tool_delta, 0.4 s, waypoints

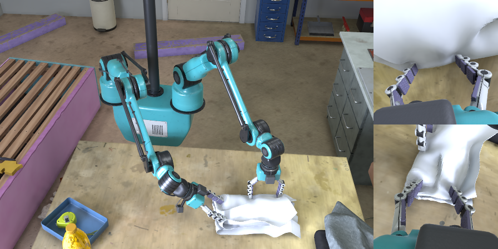R 126 1270 1008, 75 66 5, 7 -1 -100, 75. L 304 1273 1080, 0 100 0, -100 0 -3, 100. Camera 1291, 0 64 77, 100 0 0

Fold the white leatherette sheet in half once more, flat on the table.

R496500502500499500499 L499499511500500500499
